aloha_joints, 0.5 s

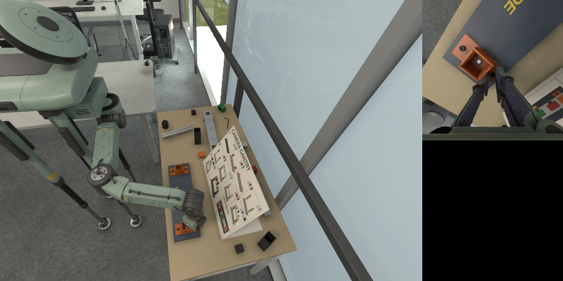R joints 90 91 -85 71 89 -95 25, 592 -509 38, 0 -1 -100, 69 73 0, 13. Torso joints 621. Base. Camera 587 -794 939, 12 64 -76, 99 -14 4
[1.564, 1.593, -1.479, 1.240, 1.555, -1.663, 0.434, 0.11, 0.621, 0.000, 0.000, 0.000]

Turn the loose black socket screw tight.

[1.565, 1.607, -1.482, 1.248, 1.573, -1.662, -0.005, 0.11, 0.619, 0.000, 0.000, 0.000]
